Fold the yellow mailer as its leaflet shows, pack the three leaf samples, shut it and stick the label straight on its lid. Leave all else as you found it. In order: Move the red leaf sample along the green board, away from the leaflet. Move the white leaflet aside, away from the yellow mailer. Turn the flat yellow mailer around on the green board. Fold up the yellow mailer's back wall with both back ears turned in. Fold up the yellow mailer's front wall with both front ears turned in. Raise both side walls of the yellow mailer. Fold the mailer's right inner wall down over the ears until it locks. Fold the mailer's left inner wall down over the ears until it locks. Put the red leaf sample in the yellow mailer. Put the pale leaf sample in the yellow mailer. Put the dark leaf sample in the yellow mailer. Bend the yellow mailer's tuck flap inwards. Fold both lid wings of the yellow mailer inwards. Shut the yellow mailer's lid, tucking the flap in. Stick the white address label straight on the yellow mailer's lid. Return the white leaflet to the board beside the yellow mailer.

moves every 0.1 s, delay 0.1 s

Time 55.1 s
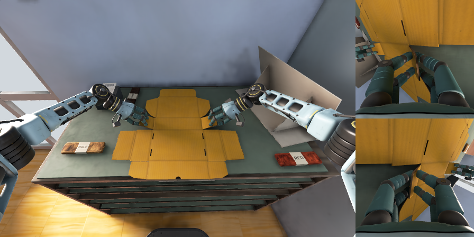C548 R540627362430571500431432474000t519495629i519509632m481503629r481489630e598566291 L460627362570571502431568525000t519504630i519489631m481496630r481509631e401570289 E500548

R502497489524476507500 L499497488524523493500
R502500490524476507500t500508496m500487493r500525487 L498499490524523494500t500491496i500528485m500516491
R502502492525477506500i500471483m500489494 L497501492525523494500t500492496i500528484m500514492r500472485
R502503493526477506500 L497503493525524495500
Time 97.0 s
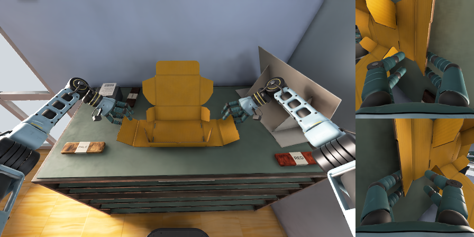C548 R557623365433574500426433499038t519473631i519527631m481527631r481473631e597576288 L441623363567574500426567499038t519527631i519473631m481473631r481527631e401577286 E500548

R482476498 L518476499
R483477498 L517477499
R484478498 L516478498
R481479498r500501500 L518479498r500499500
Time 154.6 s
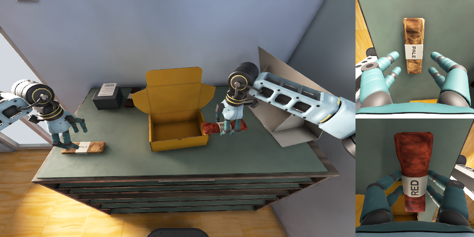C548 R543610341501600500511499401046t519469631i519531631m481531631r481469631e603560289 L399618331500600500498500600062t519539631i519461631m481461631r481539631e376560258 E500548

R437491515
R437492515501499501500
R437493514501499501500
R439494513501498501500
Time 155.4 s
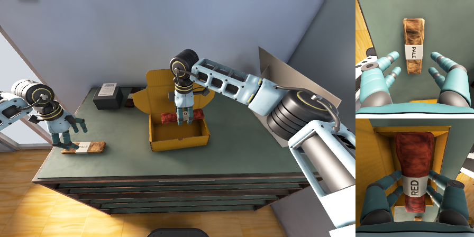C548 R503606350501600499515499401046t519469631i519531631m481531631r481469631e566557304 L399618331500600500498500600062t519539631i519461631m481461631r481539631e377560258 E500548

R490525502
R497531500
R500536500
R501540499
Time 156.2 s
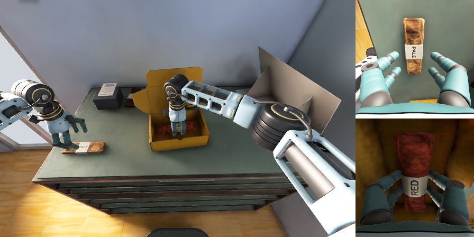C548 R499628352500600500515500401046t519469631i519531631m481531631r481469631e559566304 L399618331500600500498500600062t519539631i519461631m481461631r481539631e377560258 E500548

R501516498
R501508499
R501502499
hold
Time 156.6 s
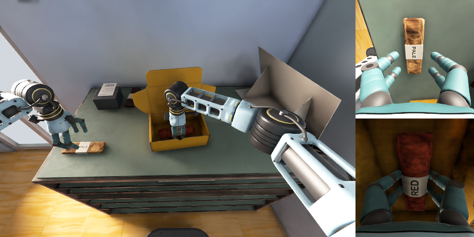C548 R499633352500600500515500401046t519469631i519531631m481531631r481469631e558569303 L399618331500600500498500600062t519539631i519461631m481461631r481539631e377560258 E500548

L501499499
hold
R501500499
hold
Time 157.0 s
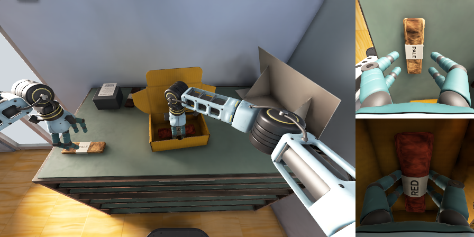C548 R499633352500600500515500401046t519469631i519531631m481531631r481469631e558569303 L399618331500600500498500600062t519539631i519461631m481461631r481539631e377560258 E500548

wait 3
Rt500497500i500503500m500503500r500497500
Rt500494500i500507500m500507500r500494500
Rt500493500i500508500m500508500r500492500
Rm500508500r500492500
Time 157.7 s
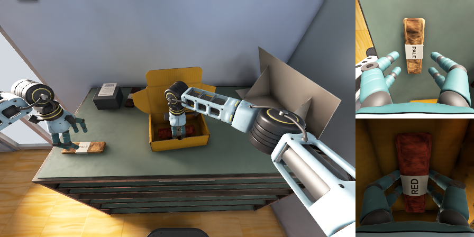C548 R499633352500600500515500401053t519465631i519535631m481533631r481466631e558569303 L399618331500600500498500600062t519539631i519461631m481461631r481539631e377560258 E500548

Rm500506500r500493500
Rm500505500
Rt500499500
Rm500501500r500498500
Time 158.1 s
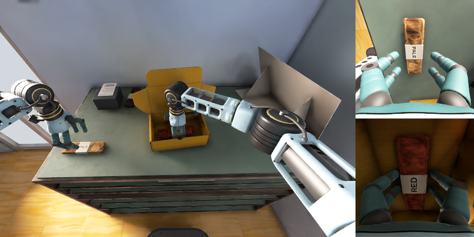C548 R499633352500600500515500401061t519462631i519539631m481541631r481460631e558569303 L399618331500600500498500600062t519539631i519461631m481461631r481539631e377560258 E500548

R501499499m500499500r500499500
Rm500498500r500501500
Rr500502500
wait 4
R502499499
R503499499
hold
hold
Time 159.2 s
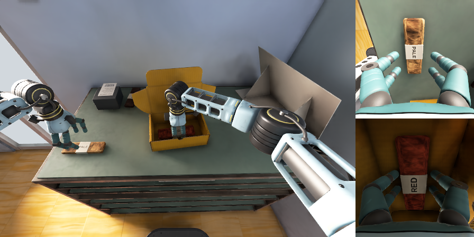C548 R499633352500600500515500401061t519461631i519539631m481539631r481461631e558569303 L399618331500600500498500600062t519539631i519461631m481461631r481539631e377560258 E500548

hold
R501482499 L500507498
R502464499 L500514498501499500500
R503450498 L500519497
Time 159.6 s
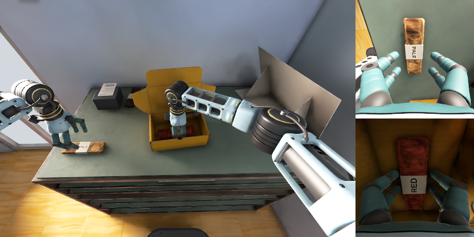C548 R500632352500600500515500401061t519461631i519539631m481539631r481461631e559568303 L399618331500600500498500600062t519539631i519461631m481461631r481539631e377560258 E500548

R506448496 L500520497
R513452492 L500517497
R524459487 L501515498
R538469479 L501512498
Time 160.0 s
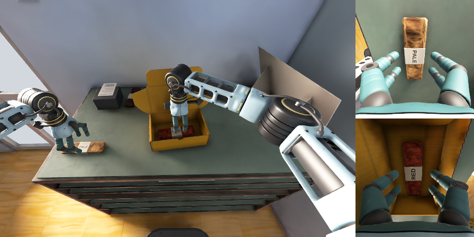C548 R501615351500600501515501401062t519461631i519539631m481539631r481461631e563561304 L399625331500600500497500600062t519539631i519461631m481461631r481539631e377561257 E500548

R551478473 L502510499
R561484468 L501509499
R565487464 L501509499
R567490463 L501509499
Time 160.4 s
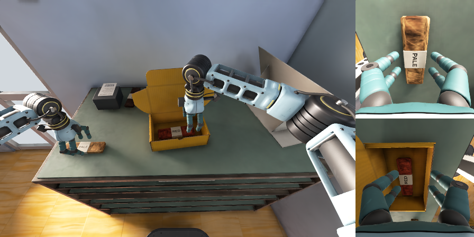C548 R516606343500600501515501401062t519461631i519539631m481539631r481461631e581558301 L399629330500600500497500600062t519539631i519461631m481461631r481539631e377562257 E500548

R567490462 L500509499
R568491462 L500509499
R564491464 L500509499
R546494474 L501506499
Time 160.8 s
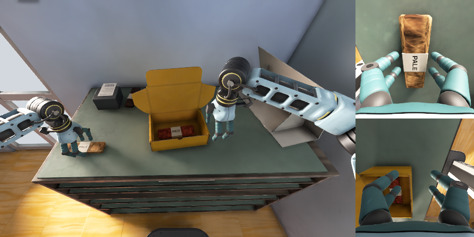C548 R538603331500600502515502401062t519461631i519539631m481539631r481461631e602558290 L398633331500600500497500600062t519539631i519461631m481461631r481539631e377563258 E500548

R525497486
hold
hold
hold
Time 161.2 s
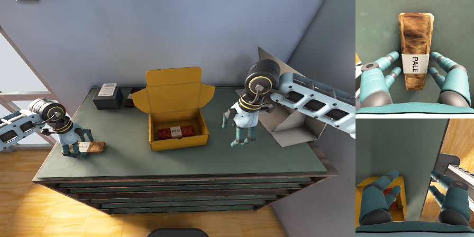C548 R549601325500600501515501401062t519461631i519539631m481539631r481461631e611557281 L398634331500600500497500600062t519539631i519461631m481461631r481539631e377564259 E500548

L500501499
Lt500495500i500505500m500505500r500495500
hold
Lt500495500i500505500m500505500r500495500
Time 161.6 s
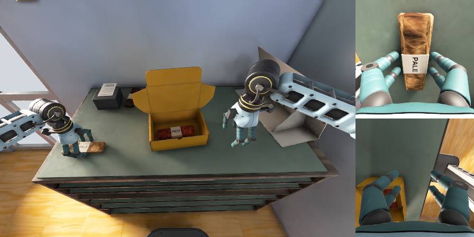C548 R549601325500600500515500401062t519461631i519539631m481539631r481461631e611557281 L398634331500600500497500600059t519537631i519462631m481461631r481537631e377564258 E500548

Lt500496500i500505500m500505500r500496500
R500500499 Li500505500m500505500
Li500503500m500503500r500497500
Lt500497500i500504500m500504500r500496500
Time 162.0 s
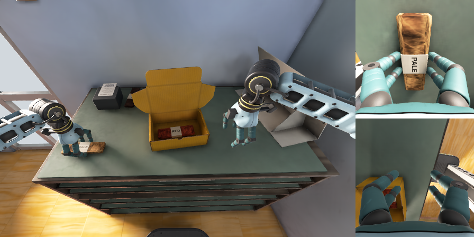C548 R549601325500600500515500401062t519461631i519539631m481539631r481461631e611557281 L398634331500600500497500600051t519533631i519466631m481465631r481533631e377564258 E500548

Li500504500m500504500r500496500
Lr500496500
Lt500498500i500505500m500504500
Lt500498500m500505500r500496500
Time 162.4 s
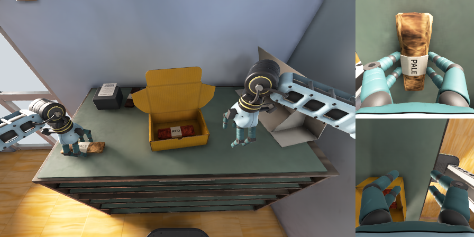C548 R549601325500600500515500401062t519461631i519539631m481539631r481461631e611557281 L398634331500600500497500600048t519531631i519467631m481466631r481531631e377564258 E500548

hold
Lr500498500
Lt500498500r500498500
L500500499t500499500m500502500
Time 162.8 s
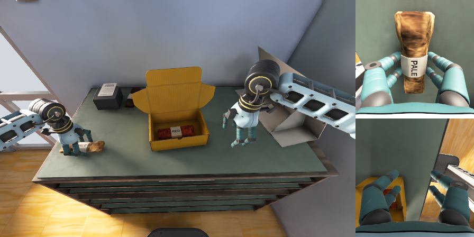C548 R549601325500600500515500401062t519461631i519539631m481539631r481461631e611557281 L398634331500600500497500600045t519530631i519469631m481468631r481530631e377564258 E500548

L502491500t500501500i500501500r500501500
L506481500r500501500
L516473502m500501500
L527471504500499500500t500501500
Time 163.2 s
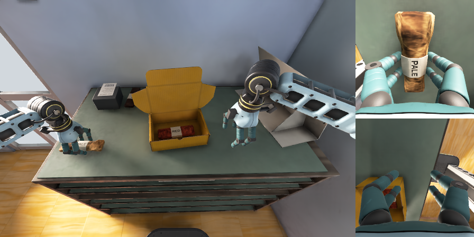C548 R549601325500600500515500401062t519461631i519539631m481539631r481461631e611557281 L400630331500600501497499600045t519530631i519469631m481469631r481530631e377563258 E500548

L540472507500498500500
L550475509
L556477510500498500500
L559479510500498500500
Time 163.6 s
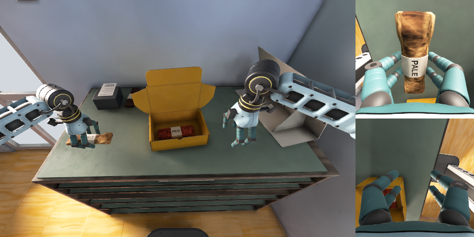C548 R549601325500600500515500401062t519461631i519539631m481539631r481461631e611557281 L413621334500600501495499600045t519531631i519469631m481469631r481531631e379564263 E500548

L561480509500498500500
L562482509500498500500e526504538
L562483509500498500500
L562484509500498500500
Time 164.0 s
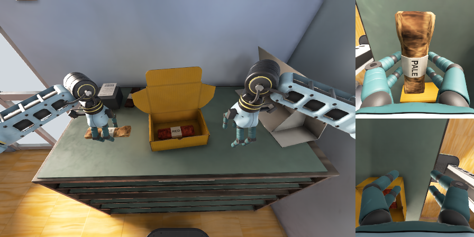C548 R549601325500600500515500401062t519461631i519539631m481539631r481461631e611557281 L433615337499600501493499600045t519531631i519469631m481469631r481531631e386566275 E500548

L563485509500498499500
L563487509500498499500
L563488509500497499500
L562489510
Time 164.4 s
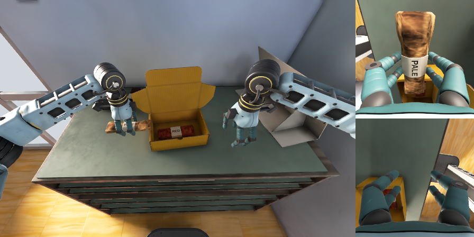C548 R549601325500600500515500401062t519461631i519539631m481539631r481461631e611557281 L454610341500600500490500600045t519531631i519469631m481469631r481531631e397567287 E500548

L562490511501498500500
L562491512501498500500
L562492514501498500500
L560493515501498499500
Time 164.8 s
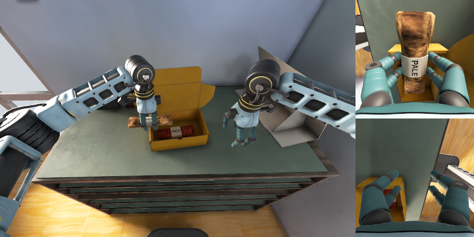C548 R549601325500600500515500401062t519461631i519539631m481539631r481461631e611557281 L475607345499600500488500599045t519531631i519469631m481469631r481531631e414566298 E500548

L555495514501498499500
L549497513501498499500t500498500r500498500
L537504511t500501500r500500499
L526511508
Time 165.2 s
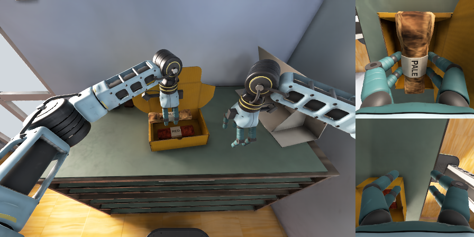C548 R549601325500600500515500401062t519461631i519539631m481539631r481461631e610557281 L494606350499600500485500599045t519530631i519469631m481469631r481530631e432563303 E500548

L514520505t500501500
L506527502
L501533500r500500501
L500536500
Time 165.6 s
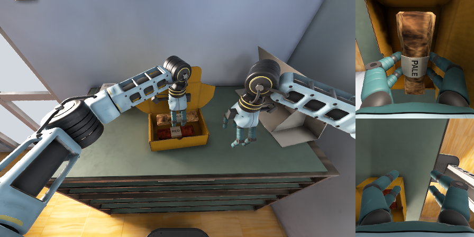C548 R549601325500600500515500401062t519461631i519539631m481539631r481461631e610557281 L499613352500600500485500599046t519531631i519469631m481469631r481531630e440564304 E500548

L499536499
L499534499500499500500
L499529499
L499524499
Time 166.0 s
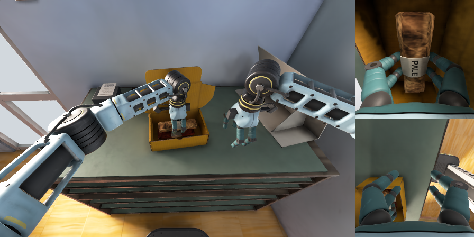C548 R549601325500600500515500401062t519461631i519539631m481539631r481461631e611557281 L499625352500600500484500599046t519531631i519469631m481469631r481531631e440569302 E500548

L499515498
L499507499
hold
hold
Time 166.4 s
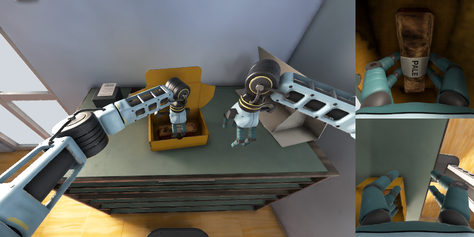C548 R549601325500600500515500401062t519461631i519539631m481539631r481461631e611557281 L499630352500600500484500599046t519531631i519469631m481469631r481531631e441572302 E500548

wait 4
L498499499
hold
hold
hold
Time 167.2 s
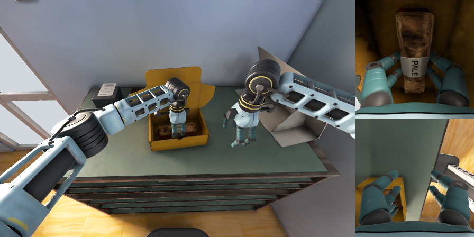C548 R549601325500600500515500401062t519461631i519539631m481539631r481461631e611557281 L499630352500600500484500599046t519531631i519469631m481469631r481531631e441572302 E500548

Lm500499500
Lt500502500i500498500m500498500r500501500
Lt500505500i500494500m500495500r500505500
Lt500507500i500492500m500493500r500507500
Lm500494500
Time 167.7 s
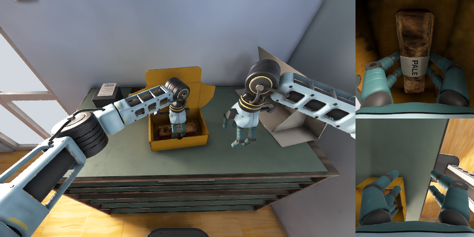C548 R549601325500600500515500401062t519461631i519539631m481539631r481461631e611557281 L499630352500600500484500599050t519533631i519468631m481467631r481533631e441572302 E500548

Lr500504500
hold
hold
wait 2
L499481499
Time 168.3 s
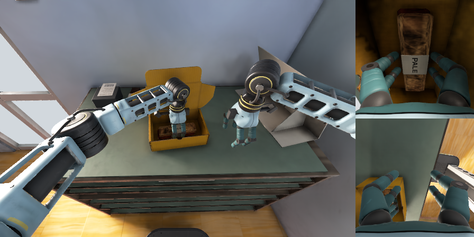C548 R549601325500600500515500401062t519461631i519539631m481539631r481461631e611557281 L499630352500600500484500599061t519538631i519461631m481462631r481538631e441572302 E500548

L498463498
L496450498
L491450497
L478459495500494500500
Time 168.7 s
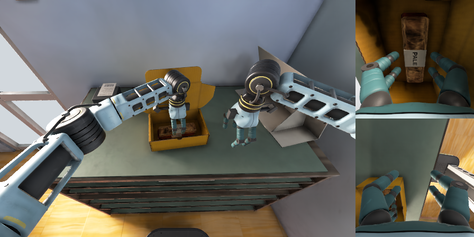C548 R549601325500600500515500401062t519461631i519539631m481539631r481461631e611557281 L499621352500600501484499599061t519538631i519461631m481461631r481539631e439568303 E500548

L463471492500487500500
L447483489500481500500
L436491486500477500500
L429497485500475501500
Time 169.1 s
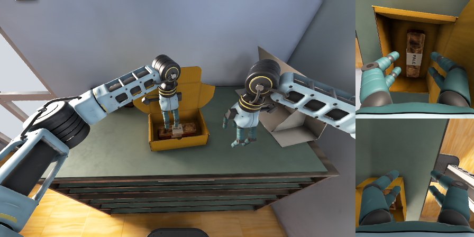C548 R549601325500600500515500401062t519461631i519539631m481539631r481461631e610557281 L488609350500600501473499596061t519538631i519461631m481461631r481539631e428565302 E500548

L426499484500474501500
L424500484500473501500
L424501484500473500500
L424501484500473500500
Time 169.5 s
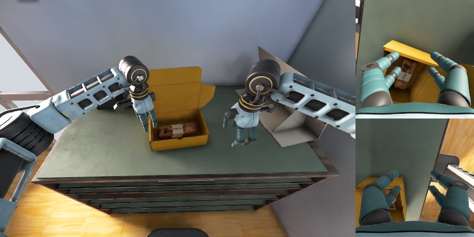C548 R549601325500600500515500401062t519461631i519539631m481539631r481461631e611557281 L465608345499600502446498584061t519538631i519461631m481461631r481539631e408566295 E500548

L424501484500474501500
L424500484500474501500
L424500484500474501500
L425500484500473500500
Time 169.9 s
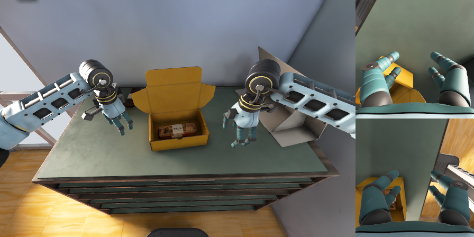C548 R549601325500600500515500401062t519461631i519539631m481539631r481461631e611557281 L440608341499600503423497564061t519538631i519461631m481461631r481539631e391566281 E500548

L425500483501473500500
L426500483501474500500
L425500484501474501500
L426499484501474501500
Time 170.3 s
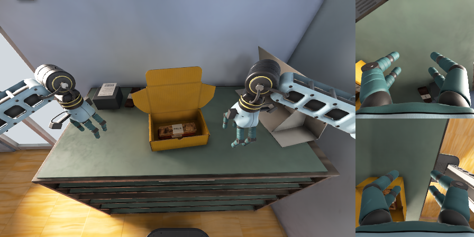C548 R549601325500600500515500401062t519461631i519539631m481539631r481461631e611557281 L414609335499600503407498537061t519538631i519461631m481461631r481539631e380562266 E500548

L426500484501474501500
L426499484501474500500
L426499484501474500500
L426499484501474500500
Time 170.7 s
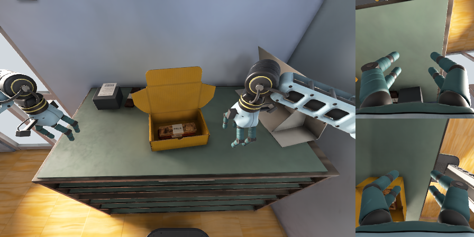C548 R549601325500600500515500401062t519461631i519539631m481539631r481461631e611557281 L389609330498600504400497507061t519538631i519461631m481461631r481539631e375558253 E500548

L427500484502474500500
L427499484502474501500
L427499484502474501500
L427499484501474500500
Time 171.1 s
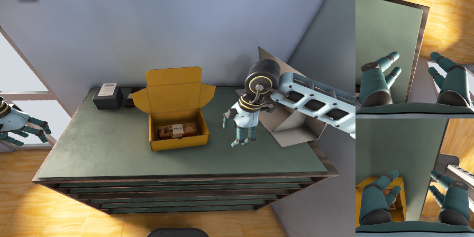C548 R549601325500600500515500401062t519461631i519539631m481539631r481461631e611557281 L364609326497600505403499477061t519538631i519461631m481461631r481539631e373554246 E500548

L427500484502474500500
L427500485502474500500
L431500485502475501500
L452500489501482501500
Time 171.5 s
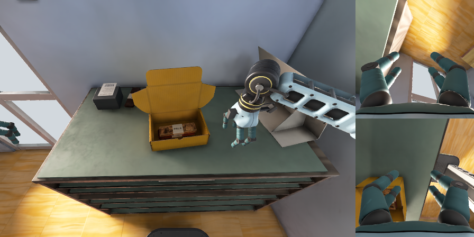C548 R549601325500600500515500401062t519461631i519539631m481539631r481461631e611557281 L339609321497600506414500449061t519538631i519461631m481461631r481539631e373555248 E500548

L476500493
hold
hold
hold
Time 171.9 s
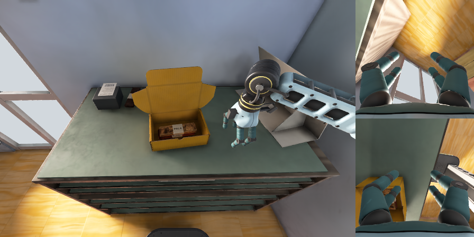C548 R549601325500600500515500401062t519461631i519539631m481539631r481461631e611557281 L326609318496600506423501436061t519539631i519461631m481461631r481539631e375557253 E500548

L501499500
hold
hold
hold
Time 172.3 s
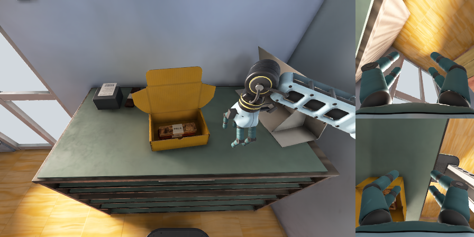C548 R549601325500600500515500401062t519461631i519539631m481539631r481461631e611557281 L326609318495600506423500436061t519539631i519461631m481461631r481539631e375557253 E500548

hold
hold
L503498499
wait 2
L502499499
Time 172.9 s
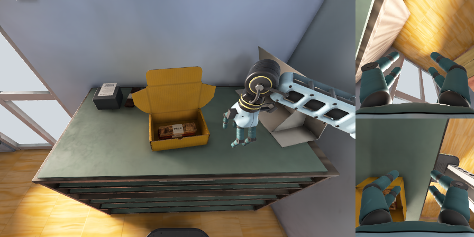C548 R549601325500600500515500401062t519461631i519539631m481539631r481461631e611557281 L327609318495600506423500436061t519539631i519461631m481461631r481539631e375557253 E500548

hold
hold
B500500498
B500500491
B500501481
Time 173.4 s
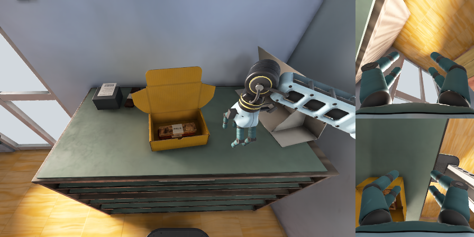C548 R549601325500600500515500401062t519461631i519539631m481539631r481461631e611557282 L327609318495600506423500436061t519539631i519461631m481461631r481539631e375557252 E500548

B500502469
B500503458
B500503448
B500503440
